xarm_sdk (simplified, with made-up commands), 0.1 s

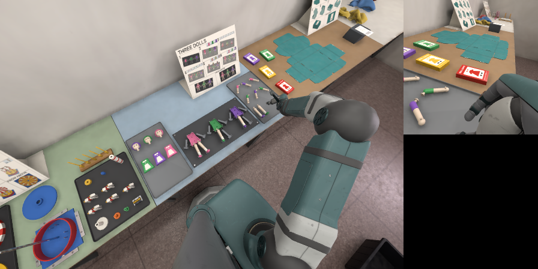R 625 403 889, 1 53 -85, 100 -5 -2, 11, tips 15 29 124, 15 65 126, 6 43 74. Base. Head 53 66. Camera -23 221 1601, 24 33 -91, 80 -60 0
arm.set_servo_cartesian([624.7, 402.9, 888.9, -178.7, -31.7, 86.4])
arm.set_gripper_position(93)
arm.move_thumb(15.3, 28.7, 124.3)
arm.move_index(14.8, 65.4, 125.7)
arm.move_middle(5.9, 43.0, 74.2)
base.move(0.0, 0.0, 0.0)
head.move(53.3, 65.9)

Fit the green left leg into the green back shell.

arm.set_servo_cartesian([616.9, 402.6, 876.7, -178.7, -31.8, 86.4])
arm.set_gripper_position(76)
arm.move_thumb(15.3, 28.8, 124.3)
arm.move_index(14.8, 63.4, 125.8)
arm.move_middle(6.3, 43.1, 74.1)
head.move(53.2, 65.9)
